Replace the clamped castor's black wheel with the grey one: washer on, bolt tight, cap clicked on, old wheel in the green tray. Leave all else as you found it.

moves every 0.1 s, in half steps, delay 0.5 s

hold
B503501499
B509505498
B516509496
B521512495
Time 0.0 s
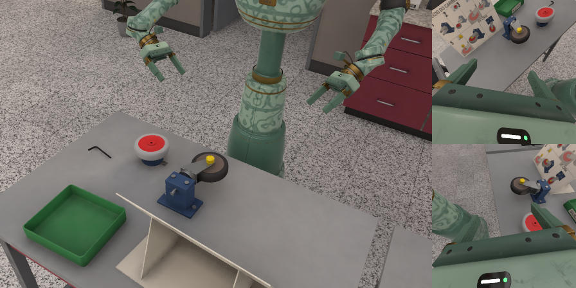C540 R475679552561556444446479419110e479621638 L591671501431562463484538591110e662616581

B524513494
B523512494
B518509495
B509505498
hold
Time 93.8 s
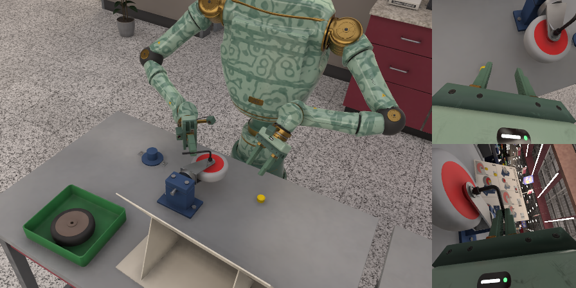C540 R497707483521499402499400501006e449684595 L547721481450579464442500581050e646673491

hold
R500502504500506502500
R498502506500512502500
R498502508500514502500
R498504508502514502500
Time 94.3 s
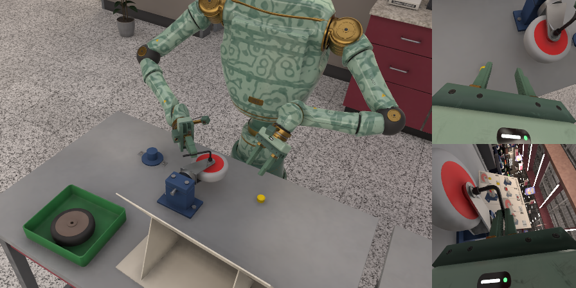C540 R497707482532499405499400500006e448682593 L547721481450579464442500581050e646673491

R498504508502516500500
R498504508500516502500
R498502508500514502500
R498502508502514502500
R498502508502516502500
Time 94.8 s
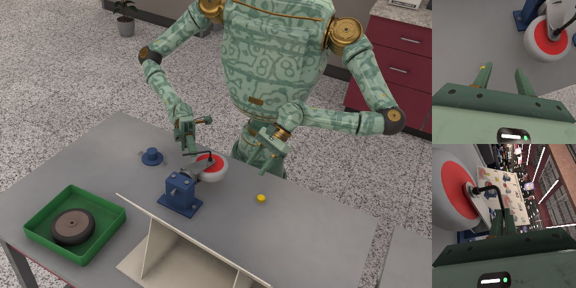C540 R497707483523499403500400501006e450685595 L547721481450579464442500581050e646673491

R498500508500516502500
R498500508500514500500
R498500508500514500500
hold
hold
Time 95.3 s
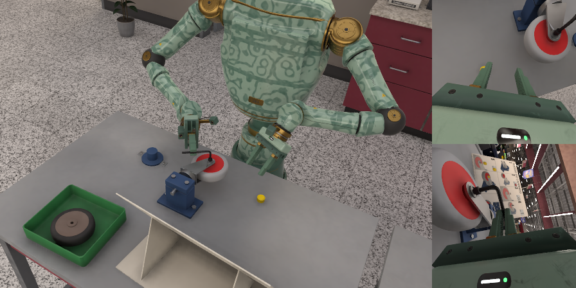C540 R497708485509500400500400500006e453688597 L547721481450579464442500581050e646673491

hold
R500500502 L520512484504504494500
R500502502 L538528468508508488500
L546534460510510486500
R500502502500500500524 L542530462510510486500
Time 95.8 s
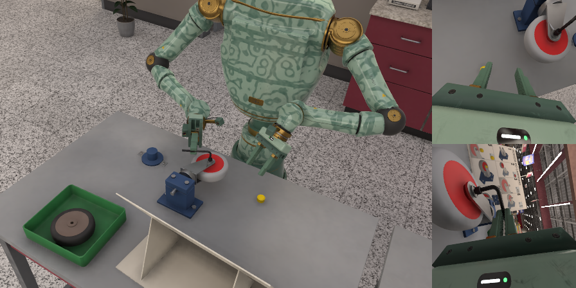C540 R496708486498500400500400500006e455691598 L547721481450579464442500581050e646673491

L526516476
L510506494502502496500
L502500500
R500498502
R500498516
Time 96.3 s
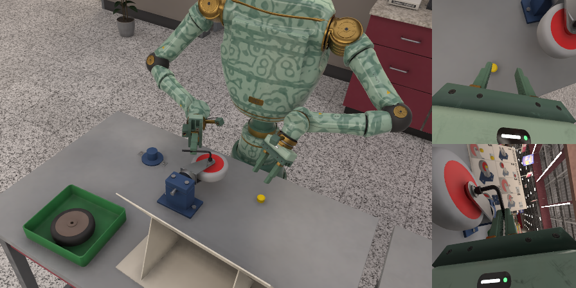C540 R496708486498500400500400500007e456691598 L555727474455585472447500585050e651667490

R500498528502502500500
R500494522512504490500
R500488506524506480500
R500486500528506478500e474468476
R500488500530504478500e464454464
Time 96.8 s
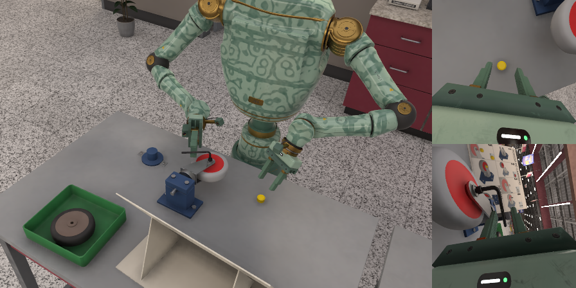C540 R496708487498500400500400500030e455691599 L557728472457587474448500586050e651666490

R498490502530506476500e466452460
R500490502530506476500e470452458
R502490500532506478500e472448456
R502492498532506478500e478446456
R500492498530510478500e488460460
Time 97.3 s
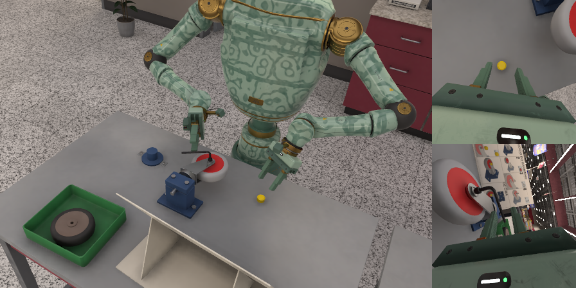C540 R496706490495517402486402484030e450685597 L557728472457587474448500585050e651666490

R498494496528516478496e498478464
R500496494524520482500
R498498494524524484497
R498498492524526484500
R498498490522528484497
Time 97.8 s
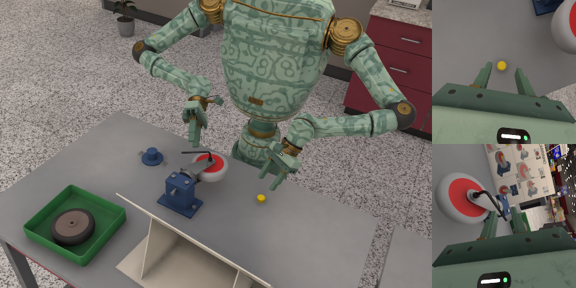C540 R496703490496545411464416459030e444672586 L557728472457587474448500585050e651666490

R498500490522528484500
R498502490522526486497
R498502490522526486500
R498500490524528484500
R500500490524526484500
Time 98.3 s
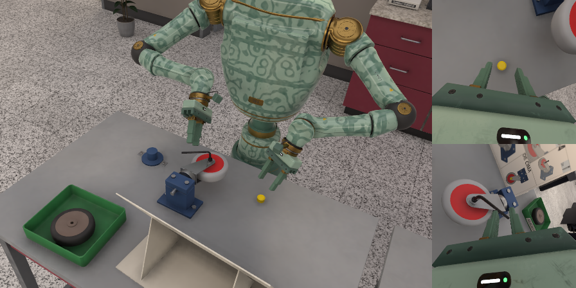C540 R496703488489565425442434452020e447671575 L557728472457587474448500585050e651666490

R500500490522526484495
R500500492522526486500
R500498490522526486497
R500498490522526484500
R502498490522526484500
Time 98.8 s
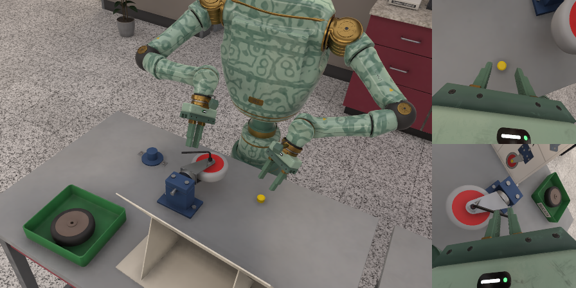C540 R495703485483582445422455458017e453669564 L557728472457587474448500585050e651666490

R502498492522528484500
R502498492522528486500
R502498492522526486500
R502500492522526484492
R502502494522526484500
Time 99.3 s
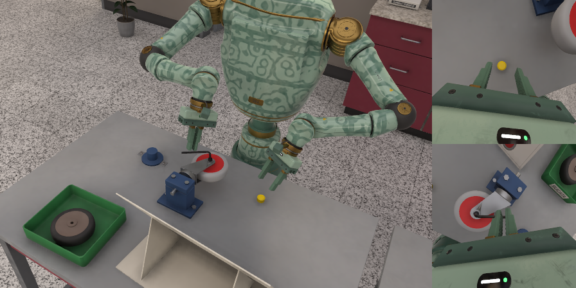C540 R495703482485593468407475471008e459664554 L557728472457587474448500585050e651666490

R504504494520524486500
R502516494512516490500
R502528494506506496500
R500538498
R500542500
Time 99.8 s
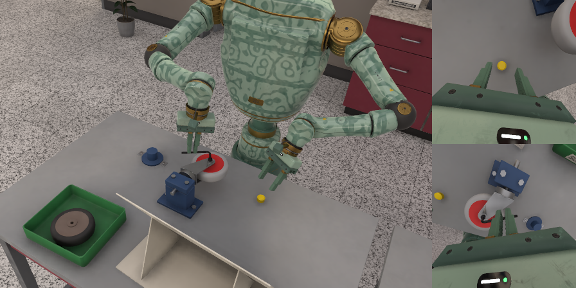C540 R495704480494599491400494493000e465659547 L557728472457587474448500585050e651666490

R500526502498500500500
R500508502
hold
hold
R496500512
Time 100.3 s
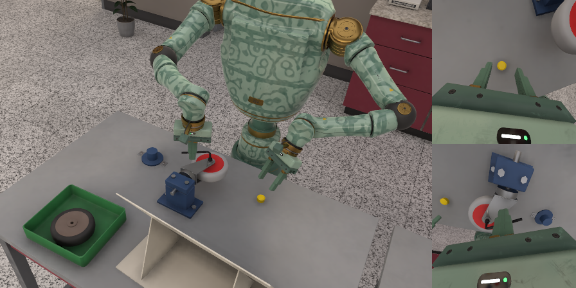C540 R496711478500600501400500502000e469661545 L557728472457587474448500585050e651666490

R490500524
R490498532
R492498536
R500500552
R512500566
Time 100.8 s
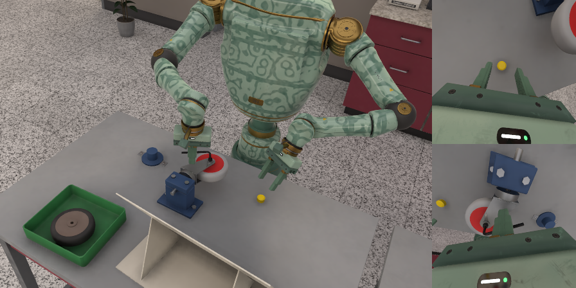C540 R496713479500600500400500502000e468663546 L557728472457587474448500585050e651666490

R526498570
R542498562
R568500548
R588500533
R596498505e550506458
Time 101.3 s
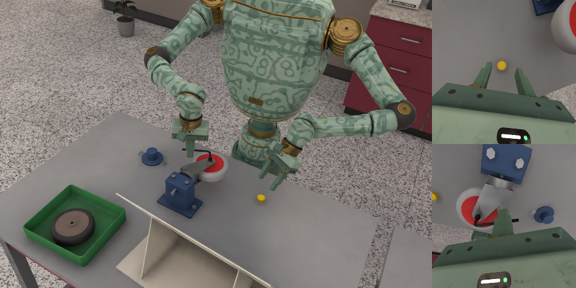C540 R494713490500600499400500502000e459664554 L557729472457587474448500586050e651666490

R594498477
R578500447
R557500422
R527498408
R495498404
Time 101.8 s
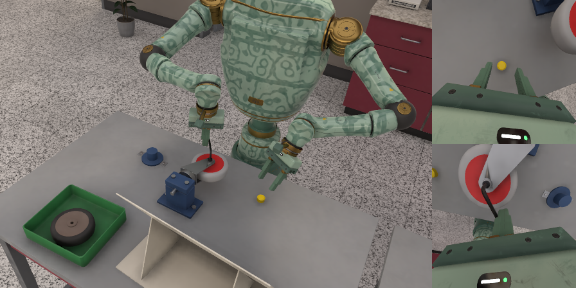C540 R511713502500600499400500503000e462665552 L557728472457587474448500586050e651666490

R461498412
R434498428
R412498455
R402500485
R402500517
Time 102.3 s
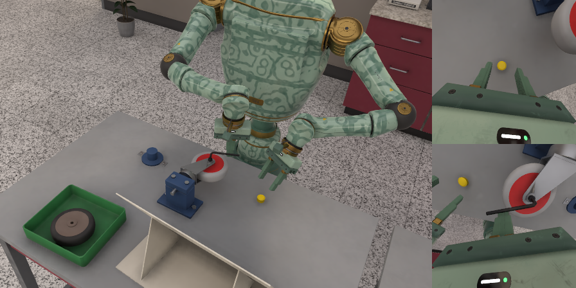C540 R526713484500600501400500502000e482663539 L557728472457587474448500585050e651666490

R412500547
R436498574
R465498592
R499500598
R529500594
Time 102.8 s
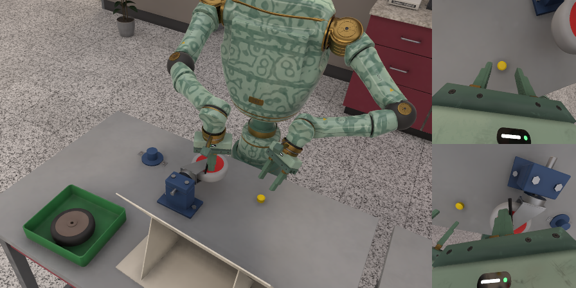C540 R506713472500600500400500502000e477661540 L557728472457587474448500586050e651666490

R559500576
R582500555
R596500523
R598500491
R586498459
